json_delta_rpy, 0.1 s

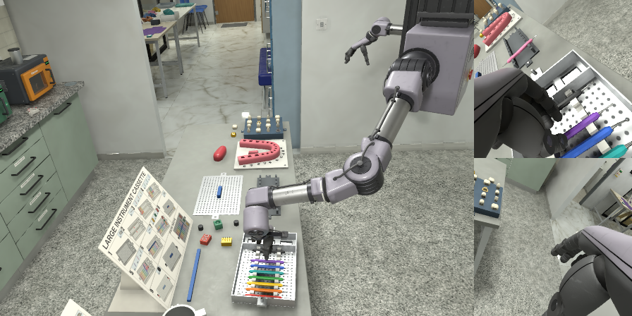R 488 -630 332, 0 0 -100, 100 0 0, 96, tips 15 -12 123, 26 105 124, 5 106 125, -16 106 122, -40 102 103. L 312 611 53, -4 8 -100, -42 90 9, 16, tips 15 -30 124, 22 -62 126, 5 -61 126, -12 -43 57, -28 -40 51. Base. Camera -190 1368 946, 53 -68 -50, -81 -58 -8

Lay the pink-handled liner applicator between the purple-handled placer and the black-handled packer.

{"left": {"position": {"x": 12.1, "y": -21.7, "z": 3.0}, "rotation": {"roll": -0.6, "pitch": -0.2, "yaw": 0.5}, "grip": 0.15, "middle": {"middle_x": 0.0, "middle_y": 0.1, "middle_z": -1.0}, "ring": {"ring_x": 0.0, "ring_y": 1.2, "ring_z": 1.6}}}
